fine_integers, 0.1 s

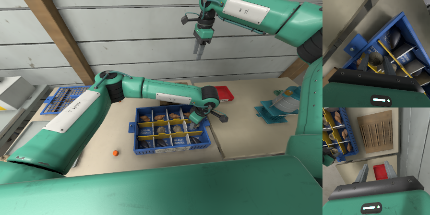R 677 -247 302, 1 0 -100, 100 1 1, 50. L 395 -213 67, 1 0 -100, -61 79 0, 42. Base. Camera 128 -8 578, 61 -6 -79, -9 -100 0
67737,-24670,30232,22116,22253,94,4978,39513,-21273,6655,-10154,29633,-29,4151,0,0,0

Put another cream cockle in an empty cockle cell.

67719,-24703,30235,22114,22251,95,4978,39620,-21245,3983,-10152,29623,-37,3685,5,-6,-4
